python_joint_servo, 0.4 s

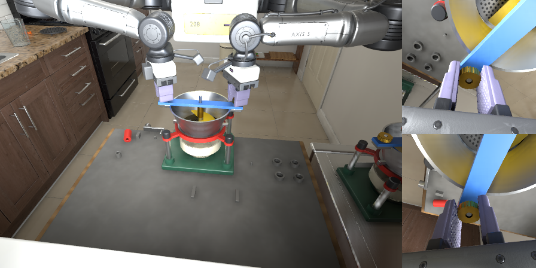R joints 98 36 -104 123 -90 78 -33, 407 -110 224, -1 0 -100, 87 49 -1, 25. L joints 88 34 -93 122 87 -87 -153, 407 96 223, -1 0 -100, -87 -49 0, 25. Torso joints 419. Base. Camera 1001 64 549, -79 -9 -61, -12 99 0
right.servo_j([1.705, 0.622, -1.821, 2.150, -1.563, 1.365, -0.568])
right.gripper.move(0.025)
left.servo_j([1.539, 0.597, -1.632, 2.135, 1.511, -1.520, -2.664])
left.gripper.move(0.025)
torso.move(0.419)
base.move(0.000, 0.000, 0.000)

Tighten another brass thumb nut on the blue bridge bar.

right.servo_j([1.704, 0.619, -1.821, 2.150, -1.563, 1.365, -0.564])
right.gripper.move(0.037)
left.servo_j([1.538, 0.595, -1.631, 2.135, 1.510, -1.519, -2.664])
left.gripper.move(0.037)
